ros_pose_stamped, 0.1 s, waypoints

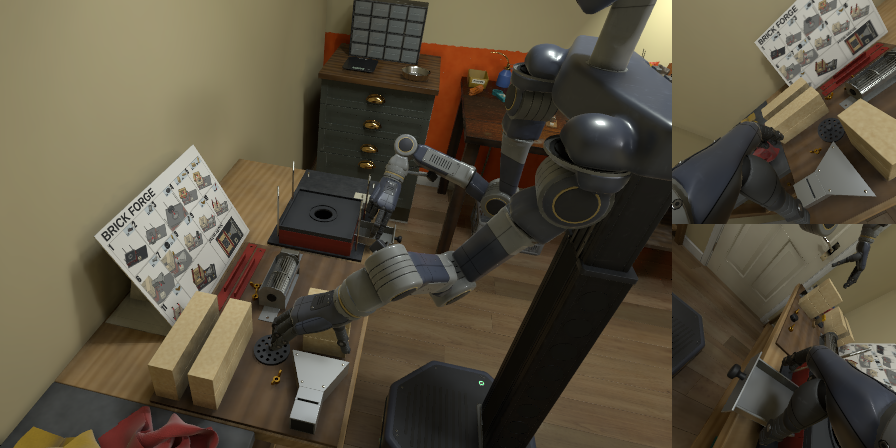R 388 -189 63, 21 2 -98, 6 100 3, 93, tips 15 -7 125, 24 101 126, 6 101 125, -10 40 66, -22 39 60. L 451 379 194, 0 0 -100, -100 0 0, 96, tips 15 12 123, 21 -106 124, 4 -106 125, -13 -107 122, -28 -104 102. Base. Camera 355 881 832, 12 -80 -59, -98 -21 8
right_pose: {position: {x: 0.3878, y: -0.1887, z: 0.0626}, orientation: {x: 0.030, y: 0.994, z: 0.013, w: 0.107}}
right_gripper: {position: 0.0926}
right_thumb: {thumb_x: 0.0149, thumb_y: -0.0066, thumb_z: 0.1247}
right_index: {index_x: 0.0237, index_y: 0.1009, index_z: 0.1259}
right_middle: {middle_x: 0.0065, middle_y: 0.1009, middle_z: 0.1251}
right_ring: {ring_x: -0.0097, ring_y: 0.0401, ring_z: 0.0661}
right_little: {little_x: -0.0217, little_y: 0.0386, little_z: 0.0598}
left_pose: {position: {x: 0.4509, y: 0.3793, z: 0.1935}, orientation: {x: 0.707, y: -0.707, z: -0.001, w: 0.000}}
left_gripper: {position: 0.0960}
left_thumb: {thumb_x: 0.0150, thumb_y: 0.0120, thumb_z: 0.1231}
left_index: {index_x: 0.0211, index_y: -0.1057, index_z: 0.1242}
left_middle: {middle_x: 0.0040, middle_y: -0.1062, middle_z: 0.1253}
left_ring: {ring_x: -0.0125, ring_y: -0.1069, ring_z: 0.1215}
left_little: {little_x: -0.0281, little_y: -0.1044, little_z: 0.1022}
base: {forward: 0.0000, left: 0.0000, turn_left: 0.000}

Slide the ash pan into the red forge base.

right_pose: {position: {x: 0.3779, y: -0.1918, z: 0.0692}, orientation: {x: 0.060, y: 0.991, z: 0.015, w: 0.116}}
right_gripper: {position: 0.0921}
right_thumb: {thumb_x: 0.0147, thumb_y: -0.0067, thumb_z: 0.1248}
right_index: {index_x: 0.0242, index_y: 0.1000, index_z: 0.1260}
right_middle: {middle_x: 0.0064, middle_y: 0.1011, middle_z: 0.1251}
right_ring: {ring_x: -0.0097, ring_y: 0.0402, ring_z: 0.0656}
right_little: {little_x: -0.0213, little_y: 0.0396, little_z: 0.0589}
left_pose: {position: {x: 0.4508, y: 0.3805, z: 0.1931}, orientation: {x: 0.707, y: -0.707, z: -0.001, w: 0.000}}
base: {forward: -0.0001, left: 0.0001, turn_left: 0.000}
